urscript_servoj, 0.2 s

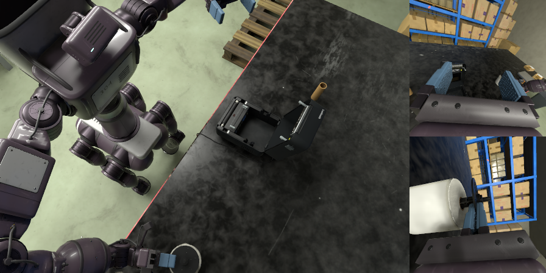R joints 85 82 -119 106 -76 -55 -104, 652 -364 139, 90 44 0, 0 0 100, 2. L joints 15 83 45 143 74 -51 -131, 461 291 544, 89 -46 -7, -45 -89 12, 94. Torso joints 200. Camera 721 -281 1140, -20 32 -93, 84 54 0
servoj([1.4862, 1.4275, -2.0810, 1.8438, -1.3202, -0.9632, -1.8127]) # right
rq_move(249) # right
servoj([0.2638, 1.4486, 0.7890, 2.4979, 1.2900, -0.8906, -2.2913]) # left
rq_move(0) # left
set_torso([0.200])

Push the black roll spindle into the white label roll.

servoj([1.4814, 1.4234, -2.0804, 1.8368, -1.3239, -0.9658, -1.8075]) # right
rq_move(255) # right
servoj([0.2637, 1.4489, 0.7867, 2.4976, 1.2887, -0.8893, -2.2909]) # left
